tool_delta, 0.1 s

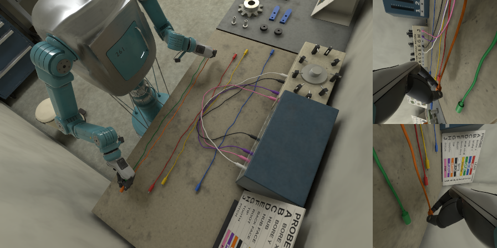R -359 763 51, -34 71 -62, 86 -5 -51, 2, tips 14 34 125, 16 58 126, 7 44 66. L 30 764 706, 39 71 59, -86 4 52, 1, tips 14 -35 124, 16 -59 126, 7 -44 67. Base. Camera 821, -12 92 38, 99 13 0

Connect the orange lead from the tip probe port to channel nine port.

R488501488500500500498t501509498i501492498m500500498 L488499488500500500499t501492498i501508498m500500497
